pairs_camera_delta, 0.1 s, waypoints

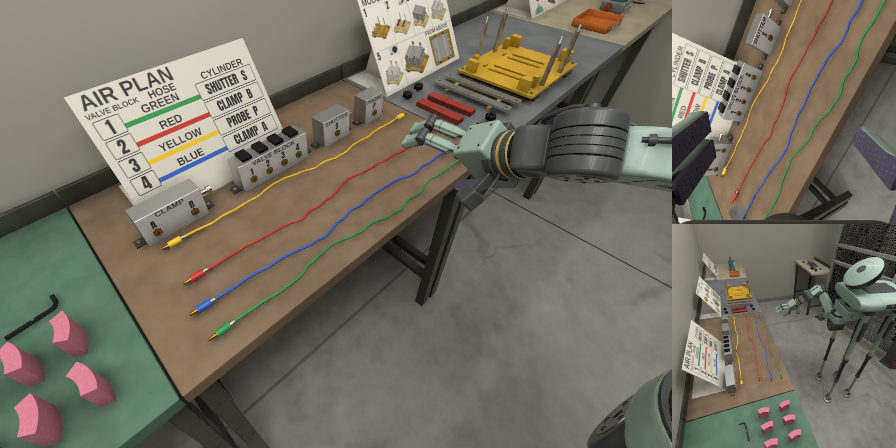R 168 -106 605, -41 -10 91, 73 56 39, 120. Base. Camera 608, -2 -67 -74

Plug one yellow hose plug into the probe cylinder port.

position x=+57 y=+11 z=+18 rotation rx=-9.6 ry=+10.1 rz=+16.4 | base forward=+0 left=+0 turn_left=+0.0
